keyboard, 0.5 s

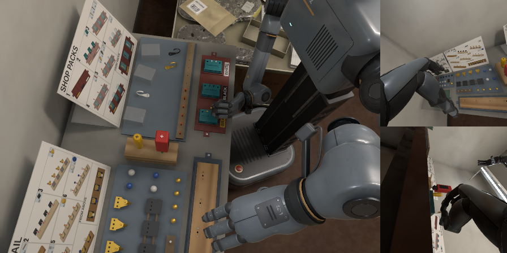R 138 1043 478, -98 17 10, -18 -53 -83, 0, tips 17 39 107, 24 49 109, 6 44 68, -13 41 61. L 120 540 43, 0 100 0, 94 0 34, 96, tips 17 13 122, 29 -106 123, 6 -107 125, -18 -107 121. Base. Camera 1097, 5 93 36, 100 -6 0

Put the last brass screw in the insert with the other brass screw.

R> d2 f8 j1
